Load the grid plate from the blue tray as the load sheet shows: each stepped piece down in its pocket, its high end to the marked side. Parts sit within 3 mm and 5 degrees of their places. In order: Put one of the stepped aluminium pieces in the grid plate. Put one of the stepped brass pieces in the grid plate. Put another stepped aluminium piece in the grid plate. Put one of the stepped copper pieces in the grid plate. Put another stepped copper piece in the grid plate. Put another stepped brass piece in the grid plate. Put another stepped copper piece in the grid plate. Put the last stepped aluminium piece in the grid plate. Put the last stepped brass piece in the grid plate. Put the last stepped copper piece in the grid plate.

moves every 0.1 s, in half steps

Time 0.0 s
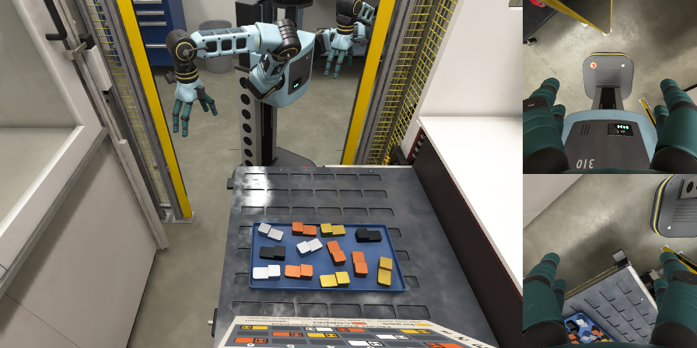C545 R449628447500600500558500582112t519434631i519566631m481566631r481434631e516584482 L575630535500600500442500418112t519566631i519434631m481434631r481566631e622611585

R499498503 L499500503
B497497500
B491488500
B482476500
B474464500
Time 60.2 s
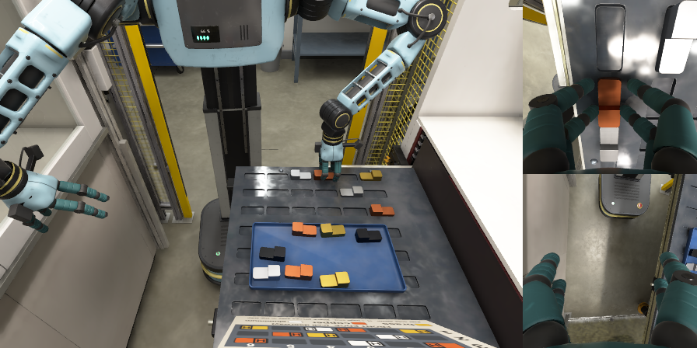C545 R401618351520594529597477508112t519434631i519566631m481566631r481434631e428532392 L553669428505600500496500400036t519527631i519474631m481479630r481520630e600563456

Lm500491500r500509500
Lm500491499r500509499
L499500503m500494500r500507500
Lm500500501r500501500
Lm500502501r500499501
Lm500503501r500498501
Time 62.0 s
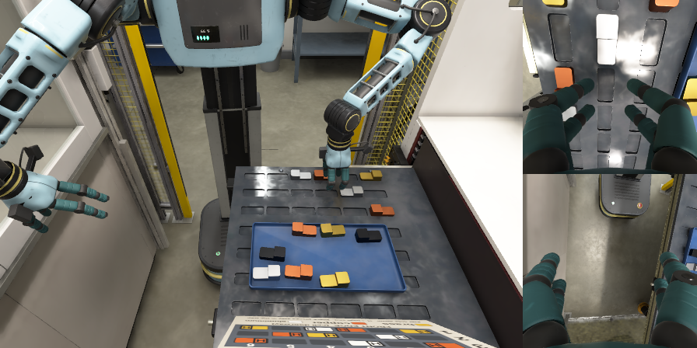C545 R401618351519594529597477508112t519434631i519566631m481566631r481434631e428532392 L551656406506600501500501400036t519527631i519474631m481473631r481527631e599563448

L490496358497494499500
L491500364497494499500
L492506376
L493512399497496499500
L495520427499496498500
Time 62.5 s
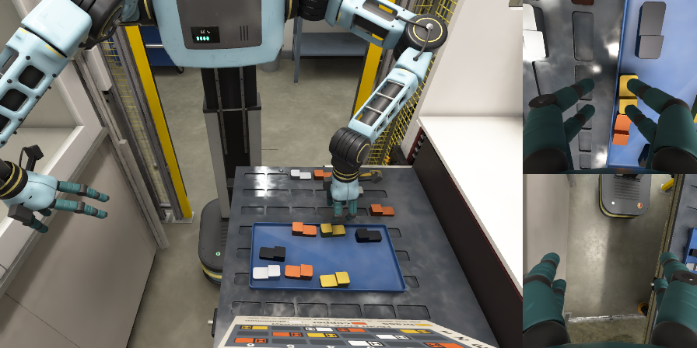C545 R401618351519594529597477508112t519434631i519566631m481566631r481434631e428531392 L550657379506600501504501400036t519527631i519474631m481473631r481527631e590567430

L496516457
hold
hold
L501500502497500499500
L501500502
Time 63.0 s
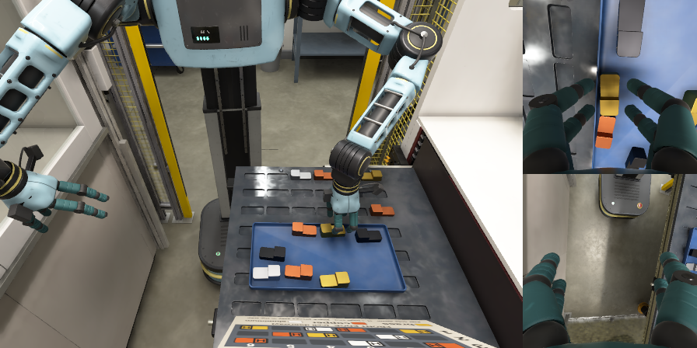C545 R401618351520594529597477508112t519434631i519566631m481566631r481434631e428531392 L549659373507600501505501400036t519527631i519474631m481473631r481527631e587569427

hold
L501508502
L501520502497500499500
L501530502
L501532502
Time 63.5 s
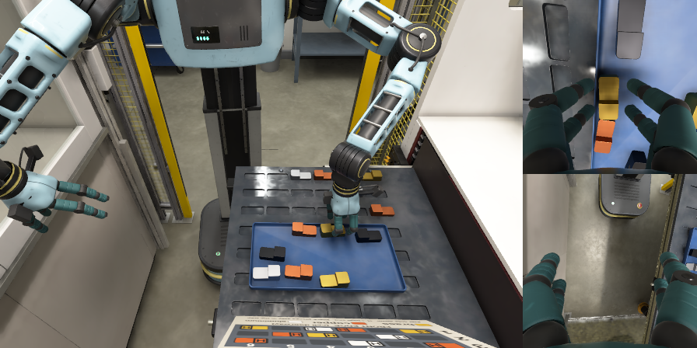C545 R401618351520594529597477508112t519434631i519566631m481566631r481434631e428532392 L550662373507600500505500400036t519527631i519474631m481473631r481527631e587570427

L499524496
L501512483
L500504471
L501500466
L500500471m500502500
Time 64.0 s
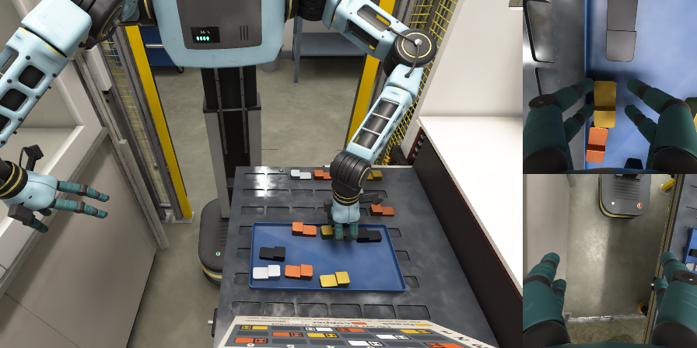C545 R401618351520594529597477508112t519434631i519566631m481566631r481434631e428531392 L550665369507600500505500400036t519527631i519474631m481472631r481527631e584572424

L499500481m500503500
L499502496m500505499
L497504509m500506499
L496504515m500506499
hold
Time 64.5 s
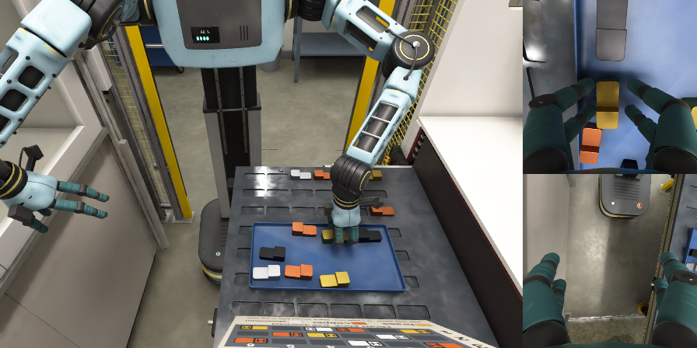C545 R401618351520594529597477508112t519434631i519566631m481566631r481434631e428531392 L550666367507600500505499400036t519527631i519474631m481475631r481527631e583573423

Lm500500499
Lm500497500
Lm500496501
hold
Lm500508501r500492500
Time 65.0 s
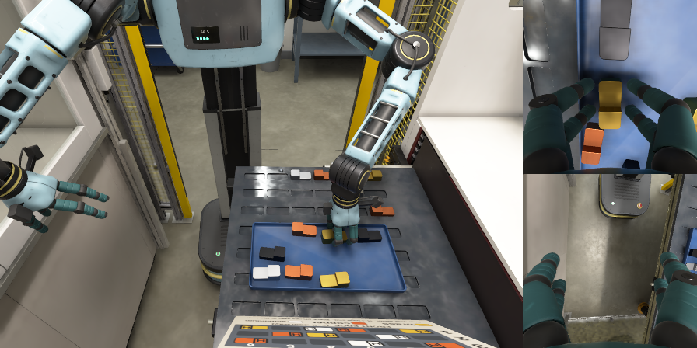C545 R401618351520594529597477508112t519434631i519566631m481566631r481434631e428531392 L549666368507600500505499400036t519527631i519474631m481474631r481527631e583573424

Lm500513497r500489499
Lm500515496r500485496
Lm500514495r500486495
Lm500514495r500486495
Lr500486496
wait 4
L499480503e502486496
L496462505
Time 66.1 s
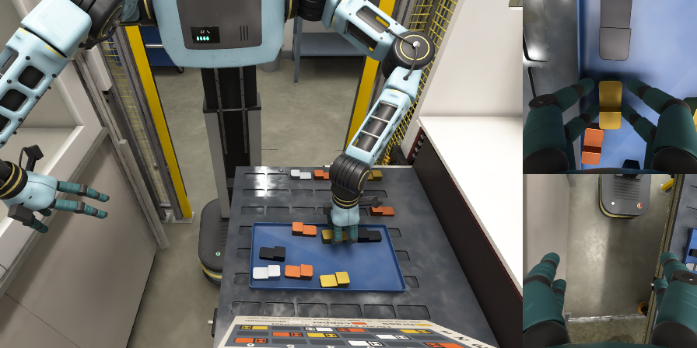C545 R401618351520594529597477508112t519434631i519566631m481566631r481434631e428531392 L550666368507600500505499400036t519527631i519474631m481480631r481521631e583572424

L485438517500502500500
L470424534
L449432560500504500500
L428450584
L415472600501504502500
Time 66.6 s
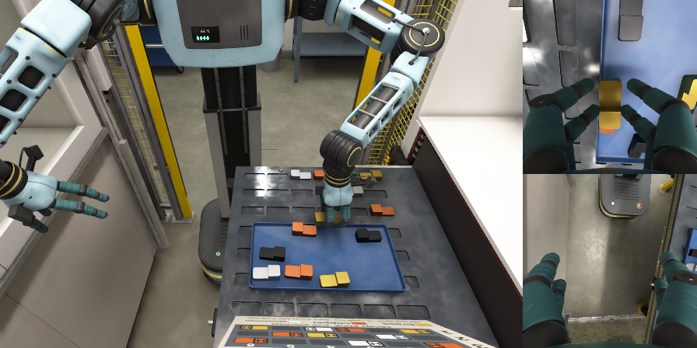C545 R401618351520594529597477508112t519434631i519566631m481566631r481434631e428531392 L543654376507600499503499400036t519527631i519474631m481480631r481521631e588567427

L408486607
L406494608501504502500
L407498610503504501500
L407498610e476526482
L407498610502504503500e468530478
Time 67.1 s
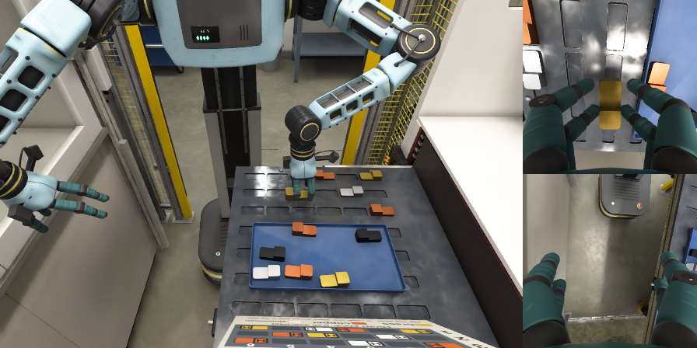C545 R401618351520594529597477508112t519434631i519566631m481566631r481434631e428531392 L525653397507600499501499400036t519527631i519474631m481480631r481521631e586571426

L406496608e462532472
L406498608502504503500
L406500608501504502500
L409504606501504502500
L417520599501504502500
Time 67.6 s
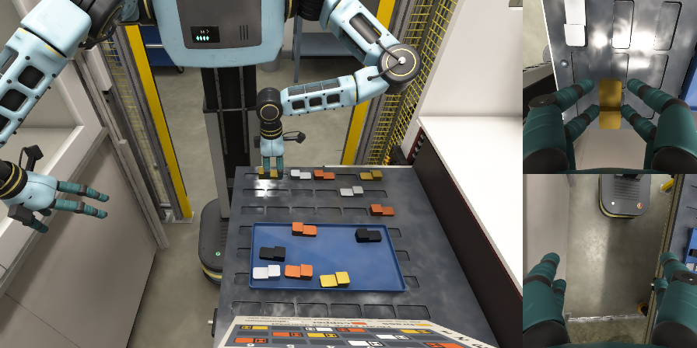C545 R401618351520594529597477508112t519434631i519566631m481566631r481434631e428531392 L508653417506600499499499400036t519527631i519474631m481480631r481521631e576580421

L426534588501504502500
L450548562
L471552539
L489538517
L497520507
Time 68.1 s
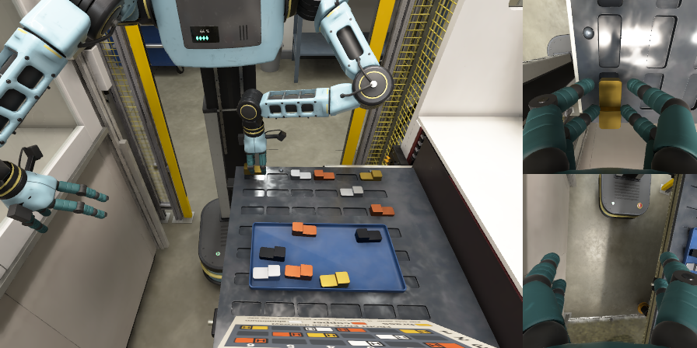C545 R401618351520594529597477508112t519434631i519566631m481566631r481434631e428531392 L496662431506600500497500400036t519527631i519474631m481480631r481521631e566590420

hold
hold
hold
L501508502500500507500
L502516503501502512500
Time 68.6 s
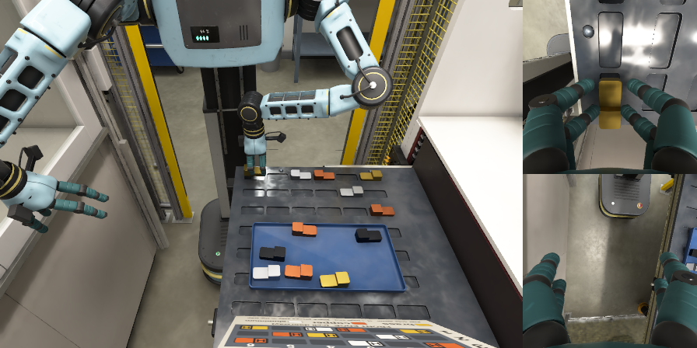C545 R401618351520594529597477508112t519434631i519566631m481566631r481434631e428531392 L496663431505600500497500400036t519527631i519474631m481480631r481521631e566590421

L502518503
L502514503
L502512503
L504514502
L501514502
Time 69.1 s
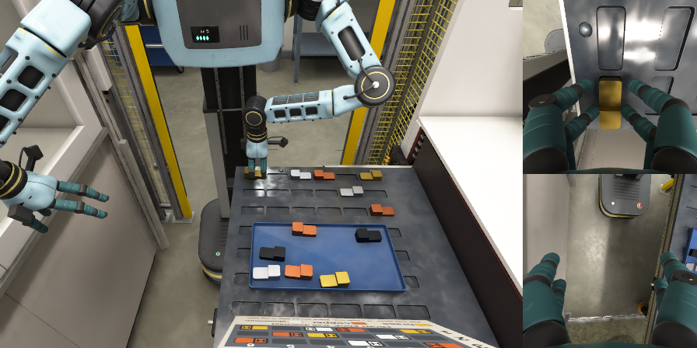C545 R401618351520594529597477508112t519434631i519566631m481566631r481434631e428531392 L496667431501600500496500400036t519527631i519474631m481480631r481521631e568590422

L501514502
L498508501
hold
hold
hold
Lm500491500r500509500
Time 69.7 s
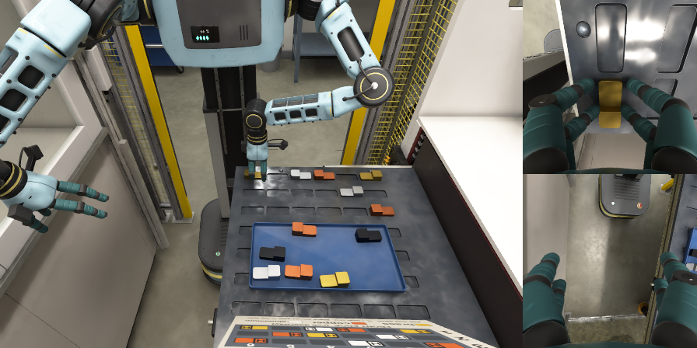C545 R401618351520594529597477508112t519434631i519566631m481566631r481434631e428532392 L496669431501600500496500400036t519527631i519474631m481480631r481521631e568591423

hold
Lm500492499r500509499
L501502502m500494500r500505500
Lm500499500r500499500
Lm500501501
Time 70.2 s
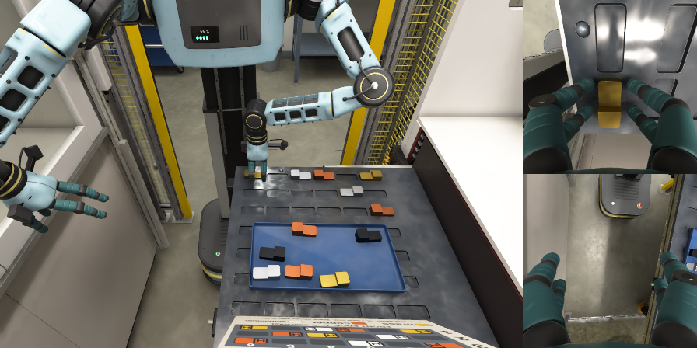C545 R401618351520594529597477508112t519434631i519566631m481566631r481434631e428532392 L496669431501600500496500400036t519527631i519474631m481471630r481529631e568591423

hold
L499498503
Lm500501500
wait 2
L501482502
L503462498e508482490
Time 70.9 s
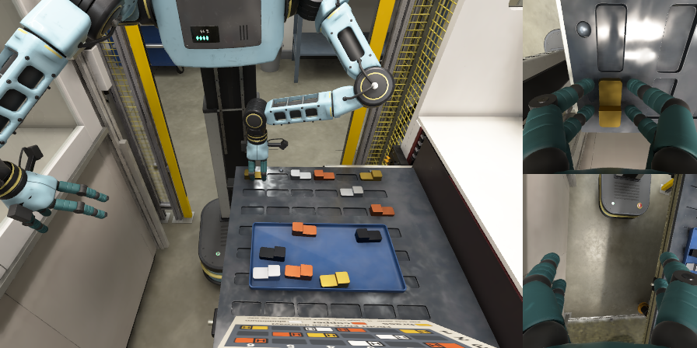C545 R401618351520594529597477508112t519434631i519566631m481566631r481434631e428532392 L496668431501600500496500400036t519527631i519474631m481473631r481527631e568591423

L513440479e519464485
L524430457499502498500
L543440428501502497500
L558458404499504496500
L569478387
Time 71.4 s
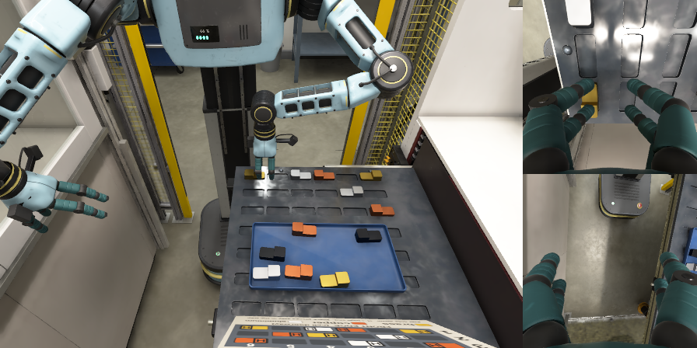C545 R401619351520594529597477508112t519434631i519566631m481566631r481434631e428531392 L503657419502600500494500400036t519527631i519474631m481473631r481527631e574582421

L573490379499504496500
L575496378
L575498378499504496500
L573498379e513466494
L573500379498504497500
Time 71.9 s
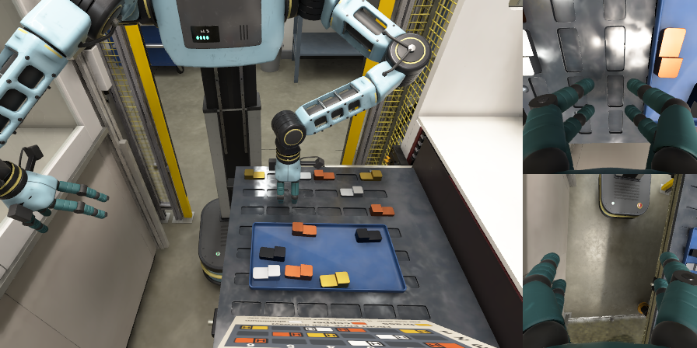C545 R401618351520594529597477508112t519434631i519566631m481566631r481434631e428531392 L517656396504600501492501400036t519527631i519474631m481473631r481527631e581573421

L569502384498502497500
L563506393497502495500
L552514415
L539518436498502497500
L523516463
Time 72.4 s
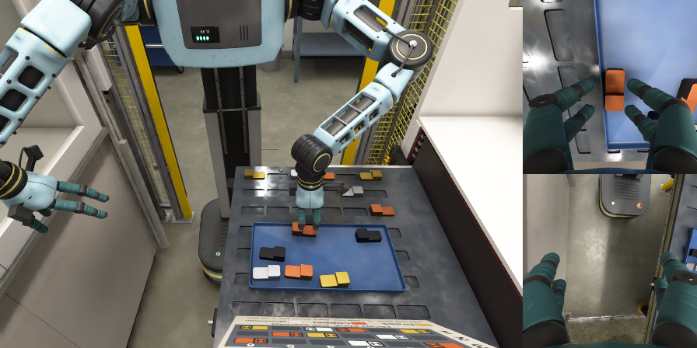C545 R401618351520594529597477508112t519434631i519566631m481566631r481434631e428531392 L529659375506600500490501400036t519527631i519474631m481473631r481527631e580571419

L511510483499502498500
hold
hold
hold
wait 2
L501512502
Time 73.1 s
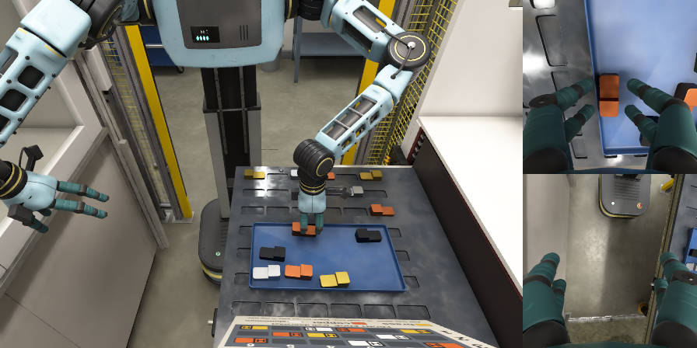C545 R401618351520594529597477508112t519434631i519566631m481566631r481434631e428531392 L530660373507600500490500401036t519527631i519474631m481473631r481527631e579571418

L501524502499500498500
L499530503
L500526500
L499518488
L496508476
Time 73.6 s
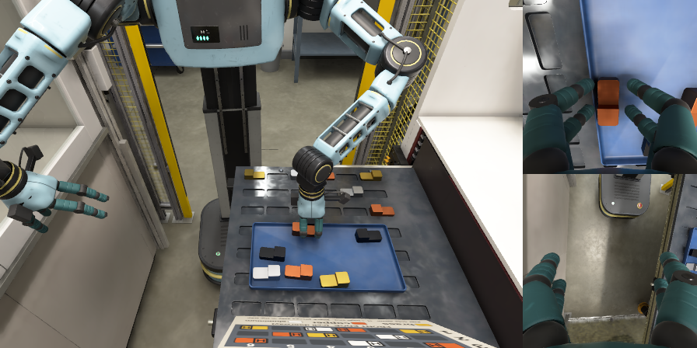C545 R401618351520594529597477508112t519434631i519566631m481566631r481434631e428531392 L530665373508600500490500401036t519527631i519474631m481473631r481527631e577574418

L495502467
L495498467m500502500
L496500476m500503500
L498502489m500505500
L498504504m500506499
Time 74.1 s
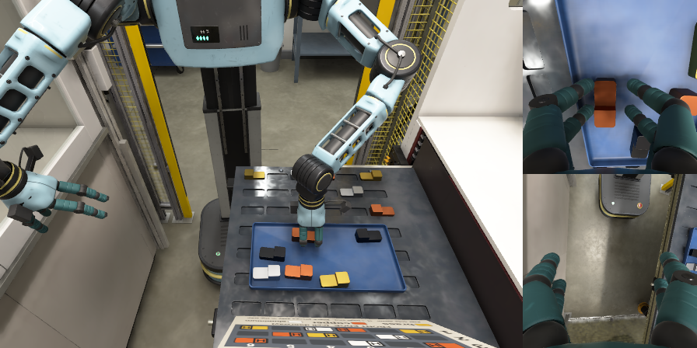C545 R401618351520594529597477508112t519434631i519566631m481566631r481434631e428531392 L530665367507600500490500401036t519527631i519474631m481472631r481527631e574574415

L497506514m500506499
L498504516
Lm500502499
Lm500498500
Lm500496501
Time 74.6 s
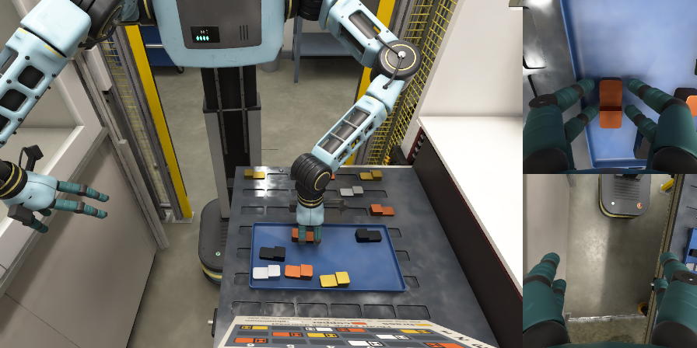C545 R401618351520594529597477508112t519434631i519566631m481566631r481434631e428531392 L529666369507600499490500401036t519527631i519474631m481477630r481527631e574575416

hold
hold
Lm500506502r500493501
Lm500515496r500485496
Lm500515496r500485496
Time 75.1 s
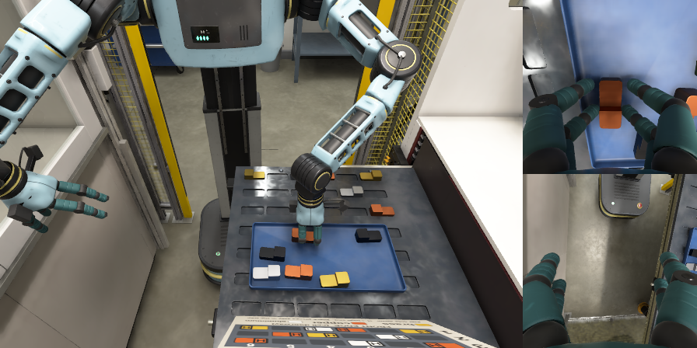C545 R401618351520594529597477508112t519434631i519566631m481566631r481434631e428531392 L529666369507600499490500401036t519527631i519474631m481480631r481522631e574575416

Lm500514495r500486495
Lm500514495r500486495
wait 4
L499486503
L499472503498508501500
L496452505498544501500
L489440509500584500500e518462498
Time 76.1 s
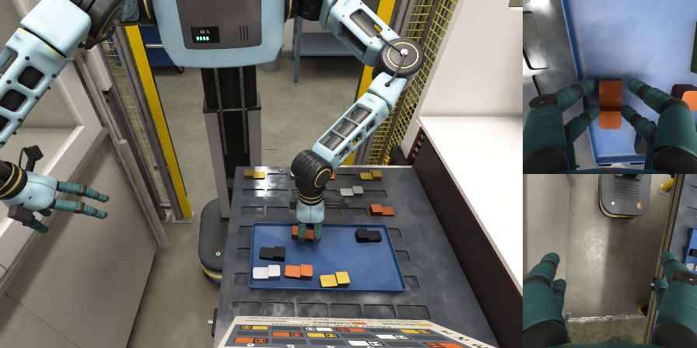C545 R401618351520594529597477508112t519434631i519566631m481566631r481434631e428531392 L529663369507600498484500401036t519527631i519474631m481480631r481521630e576573416

L470436520501616502500e516458494
L452444532501630502500e506464491
L435460543501636502500e497474488
L427474549503636501500e485482481
L423486551503636501500
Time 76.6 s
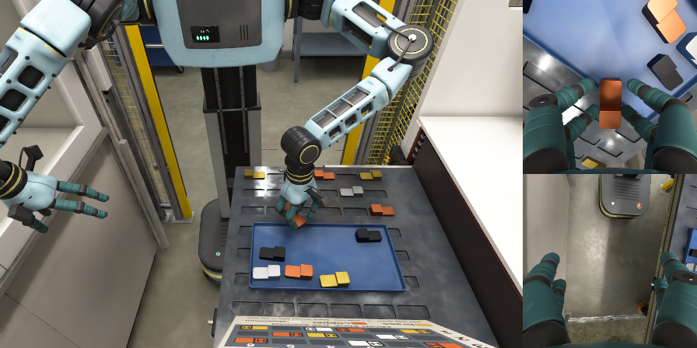C545 R401618351520594529597477508112t519434631i519566631m481566631r481434631e428531392 L520653375503600494414500449036t519527631i519474631m481480631r481521630e577566415

L423492551503636501500
L423496551501636502500
L423496551501638502500
L422498552501638502500
L422500552502636499500e450488464
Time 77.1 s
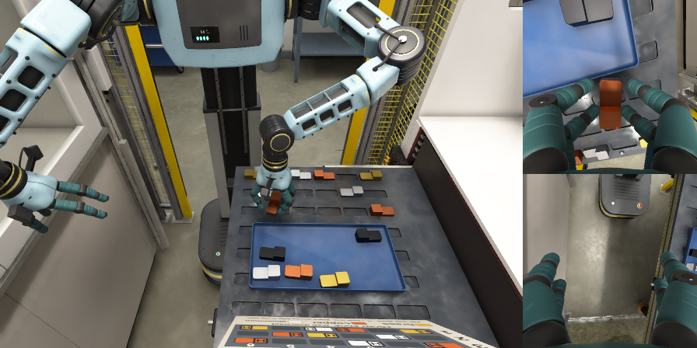C545 R401618351520594529597477508112t519434631i519566631m481566631r481434631e428531392 L504653385497600494409500542036t519527631i519474631m481480631r481521630e571565410

L423508551502636499500
L427514549502636499500
L437528542502636499500
L450538533501630502500
L468544524501594502500
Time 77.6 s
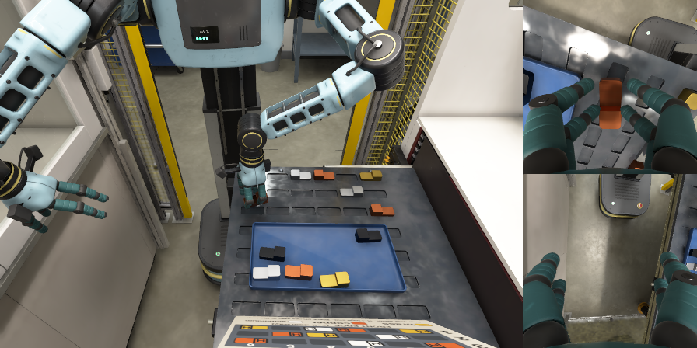C545 R401618351520594529597477508112t519434631i519566631m481566631r481434631e428531392 L490657394495600499481500598036t519527631i519474631m481480631r481521630e559565403

L483540514
L494528506500520500500
hold
L501502502
hold
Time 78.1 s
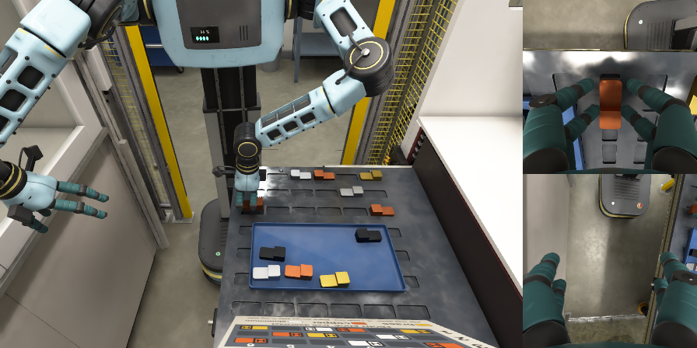C545 R401618351520594529597477508112t519434631i519566631m481566631r481434631e428531392 L488663395495600501504500600036t519527631i519474631m481480631r481521630e555568403

hold
L501506502499500498500
L501514502499498496500
L501516502
L501514502
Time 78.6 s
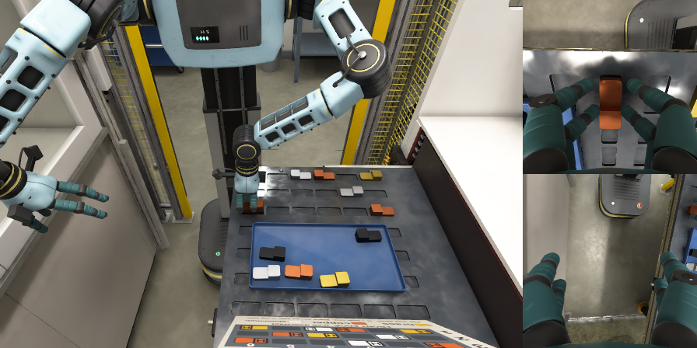C545 R401618351520594529597477508112t519434631i519566631m481566631r481434631e428531392 L488665395496600500503500600036t519527631i519474631m481480631r481521630e554569403

L499512503
L498514504
L499514503
L501512502
hold
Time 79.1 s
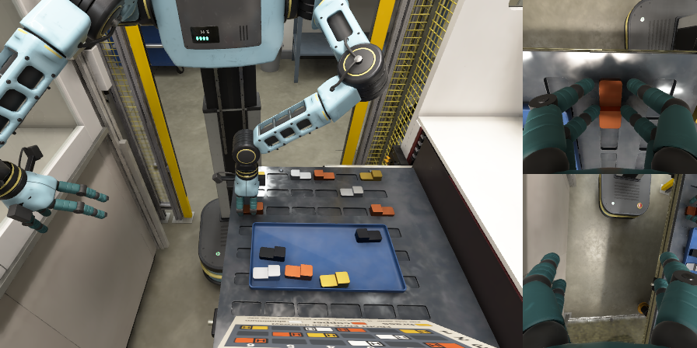C545 R401618351520594529597477508112t519434631i519566631m481566631r481434631e428531392 L488669395497600500503500600036t519527631i519474631m481480631r481521630e553571403

L501502502
hold
hold
Lm500493500r500507500
Lm500491500r500509500
Lr500509499
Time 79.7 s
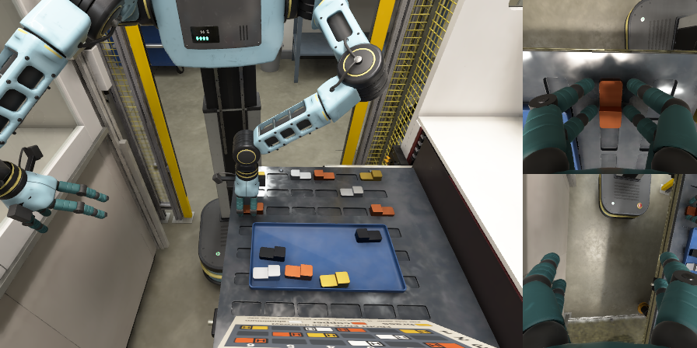C545 R401618351520594529597477508112t519434631i519566631m481566631r481434631e428531392 L488669395497600500503500600036t519527631i519474631m481475631r481527630e553571403

L501500502m500493500r500506500
Lm500498500r500500501
Lm500501500r500498501
Lr500497501
hold
hold
